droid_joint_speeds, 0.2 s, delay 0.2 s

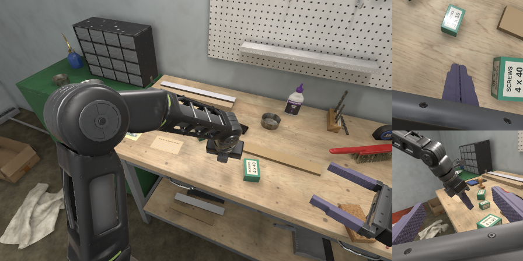R joints -71 -33 -90 129 42 57 58, 424 -145 239, 32 95 -7, 95 -32 0, 110. L joints -10 21 6 116 -50 39 59, 539 130 65, 36 5 -93, 15 -99 0, 0. Torso joints 571. Camera 47 31 684, 66 28 -69, 39 -92 0

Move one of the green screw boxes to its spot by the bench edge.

[0.00, 0.00, 0.00, 0.00, 0.00, 0.00, 0.00, 0.00, -0.36, 0.23, 0.07, -0.31, 0.08, 0.37, 0.45, 0.59, 0.000]
